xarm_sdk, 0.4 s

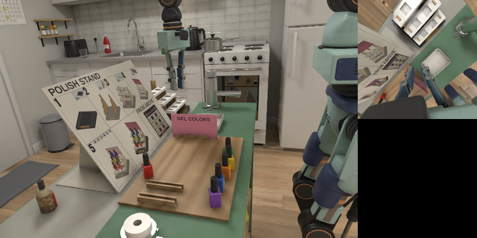R 557 69 177, 1 0 -100, -53 -85 0, 22. Base. Camera 271 905 376, 31 -88 -35, -95 -30 -8
arm.set_servo_cartesian([557.3, 69.0, 176.7, -179.9, -0.6, -32.1])
arm.set_gripper_position(133)
base.move(0.0, 0.0, 0.0)

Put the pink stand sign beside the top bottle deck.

arm.set_servo_cartesian([510.8, 121.0, 155.3, -180.0, -0.2, -15.4])
base.move(-0.1, 0.0, 0.0)
